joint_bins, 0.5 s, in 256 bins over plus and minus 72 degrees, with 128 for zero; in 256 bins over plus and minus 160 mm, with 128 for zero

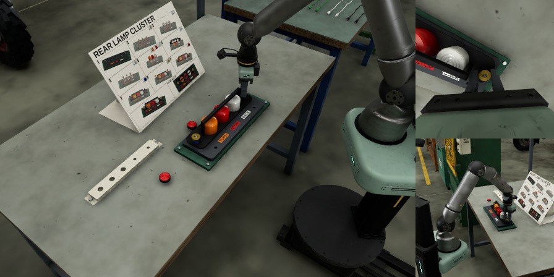R joints 35 28 25 110 -16 45 -3, 501 -126 58, 0 0 -100, 2 -100 0, 26. Torso joints 461. Base. Camera 566 834 810, 5 -69 -73, -100 -7 1

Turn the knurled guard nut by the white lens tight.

110 125 106 128 143 126 219 39 128 128 128 128
